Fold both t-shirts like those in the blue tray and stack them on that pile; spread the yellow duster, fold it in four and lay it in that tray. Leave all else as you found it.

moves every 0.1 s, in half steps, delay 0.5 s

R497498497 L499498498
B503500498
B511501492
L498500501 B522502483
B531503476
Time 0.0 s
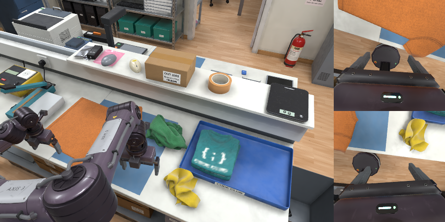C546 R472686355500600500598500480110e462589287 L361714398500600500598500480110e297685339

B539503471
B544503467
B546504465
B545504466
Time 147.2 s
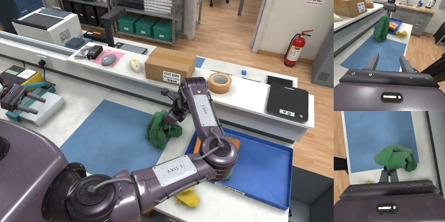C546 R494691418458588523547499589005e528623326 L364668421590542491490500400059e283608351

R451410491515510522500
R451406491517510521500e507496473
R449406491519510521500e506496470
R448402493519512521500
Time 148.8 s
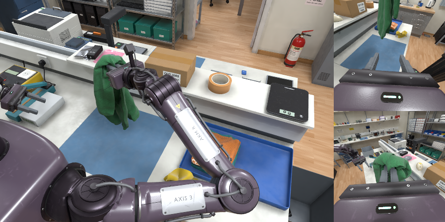C546 R447611412436523573575499566005e534624306 L364668421590542491490500400059e283608352

hold
hold
hold
hold
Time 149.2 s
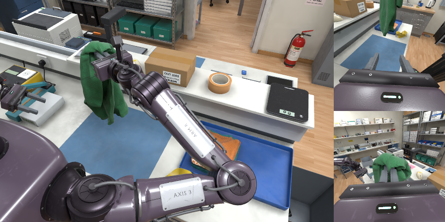C546 R440598411440511579579500561005e533623311 L364668421590542491490500400059e283608352

hold
R500498498
hold
hold
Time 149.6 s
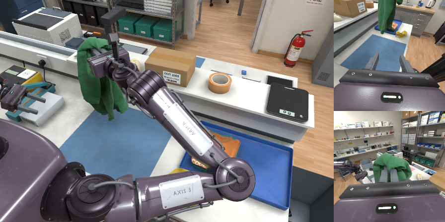C546 R439595411441509580580500560005e533622312 L364668421590542491490500400059e283608352

R503500497
hold
R501498496
hold
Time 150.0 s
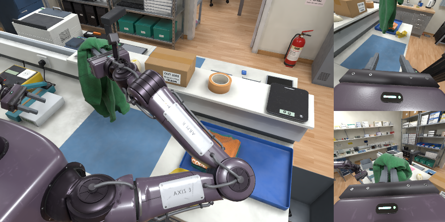C546 R439595411440509580580500560005e533622313 L364668421590542491490500400059e283608352

hold
hold
hold
hold
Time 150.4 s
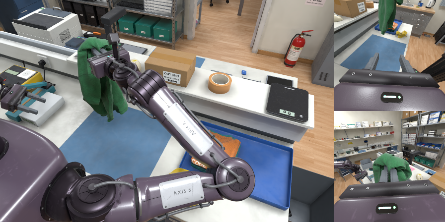C546 R440596412440509580580500560005e533622313 L364668421590542491490500400059e283608352

hold
hold
hold
hold
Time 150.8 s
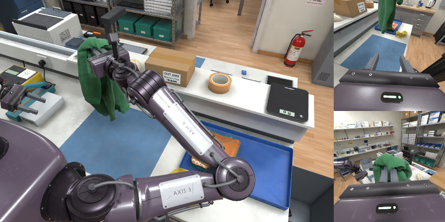C546 R439595412440509580580500560005e533622313 L364668421590542491490500400059e283608352

hold
hold
hold
hold
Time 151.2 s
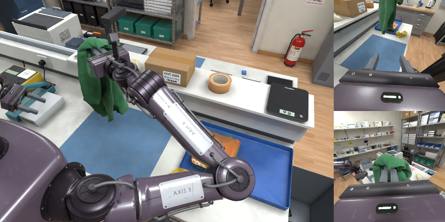C546 R439595412440509580580500560005e533622313 L364668421590542491490500400059e283608352

hold
hold
hold
L519504499500500498500
